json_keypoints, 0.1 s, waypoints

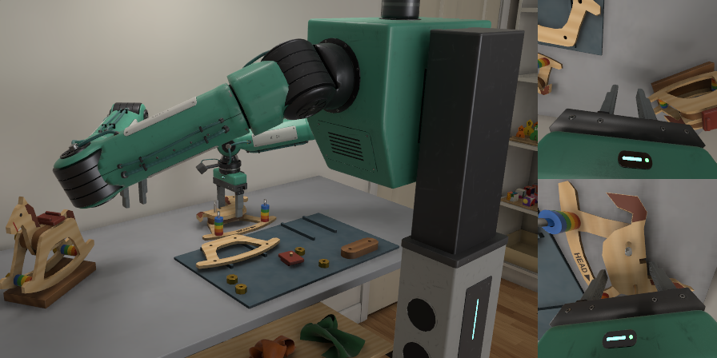R 658 -29 41, -1 -1 -100, 100 0 -1, 77. L 561 334 176, 0 -1 -100, 1 100 -1, 34. Base. Camera -684 951 673, 73 -61 -31, -64 -77 2
{"right": {"points": [658.4, -27.5, 161.3, 609.0, -28.6, 41.6, 706.3, -28.4, 41.0]}, "left": {"points": [560.9, 334.9, 296.2, 560.8, 360.9, 175.9, 560.6, 306.7, 176.4]}, "base": [0.0, 0.0, 0.000]}

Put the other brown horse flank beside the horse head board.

{"right": {"points": [657.0, -28.3, 185.9, 608.4, -28.8, 65.9, 705.7, -28.5, 65.9]}, "left": {"points": [561.2, 335.0, 295.9, 561.1, 361.1, 175.7, 560.8, 306.9, 176.1]}, "base": [0.2, -0.1, 0.000]}
